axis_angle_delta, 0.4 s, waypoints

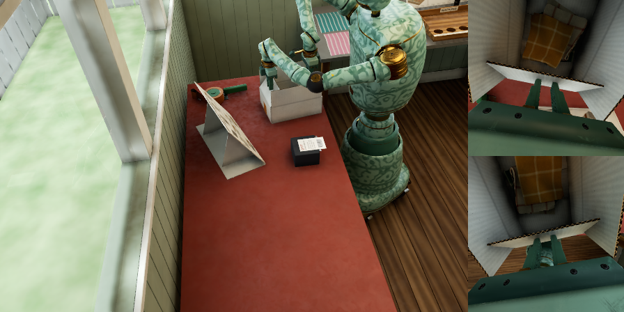R 355 -56 167, 1 1 -100, 14 -99 -1, 20. L 556 -26 163, 0 -1 -100, -14 99 -1, 21. Base. Camera 749 1659 1353, 2 -72 -70, -99 8 -11

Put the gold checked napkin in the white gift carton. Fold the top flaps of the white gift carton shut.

right position: 0.8 0.1 -0.9; rotation: 0.02 -0.90 -0.43 0.2
left position: -0.8 -0.2 -0.8; rotation: -0.11 0.98 -0.18 0.4
base: 0.0 0.0 0.0
